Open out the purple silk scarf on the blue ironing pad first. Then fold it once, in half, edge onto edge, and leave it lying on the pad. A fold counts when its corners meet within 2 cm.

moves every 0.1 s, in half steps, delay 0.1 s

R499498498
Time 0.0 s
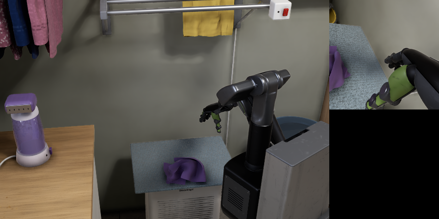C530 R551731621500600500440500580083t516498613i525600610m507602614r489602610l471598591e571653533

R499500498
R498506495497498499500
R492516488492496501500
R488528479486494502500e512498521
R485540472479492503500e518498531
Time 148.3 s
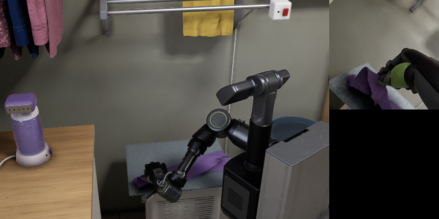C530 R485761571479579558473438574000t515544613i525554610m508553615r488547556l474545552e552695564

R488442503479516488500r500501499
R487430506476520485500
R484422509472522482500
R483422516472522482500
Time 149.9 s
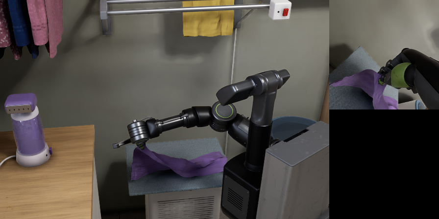C530 R479729578515596522488479597000t515546612i525555611m508555616r488548555l474546551e553685560

hold
hold
hold
hold
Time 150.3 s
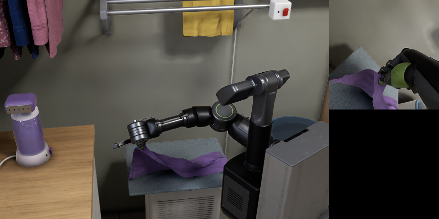C530 R479729578515596522488479597000t515546612i525555611m508555616r488548555l474546551e553685560

hold
hold
hold
hold
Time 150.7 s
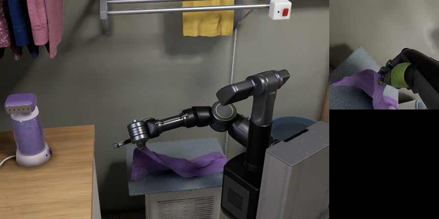C530 R479729578515596522488479597000t515546612i525555611m508555616r488548555l474546551e553685560

hold
hold
hold
hold
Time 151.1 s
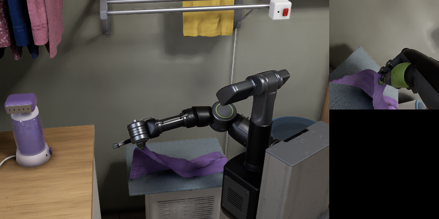C530 R479729578515596522488479597000t515546612i525555611m508555616r488548555l474546551e553685560

R497498517
R495498537501498502500
R495498562501494506500
R494496575501492508500
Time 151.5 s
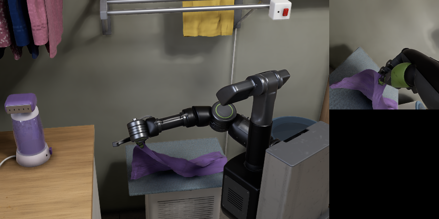C530 R478729581514596523488479597000t515546612i525555611m508555616r488548555l474546551e553685561

R492494585500492509500
R491496587501492508500
R494498588501492508500
R496502589501492508500
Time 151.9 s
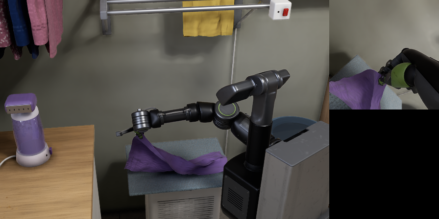C530 R476728598508597523483478596000t515546612i525555611m508555616r488548555l474546551e557686565

R498504589501490508500e518520525
R500506588502490510500e519524527
R502508587502490510500
R502510587504490509500
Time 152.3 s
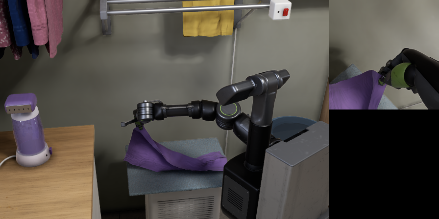C530 R475729616501597524478476595000t514546612i525555611m508555616r488548555l474546551e560689570

R502516582504488509500
R499522571504490509500
R495528542502494505500
R490532516
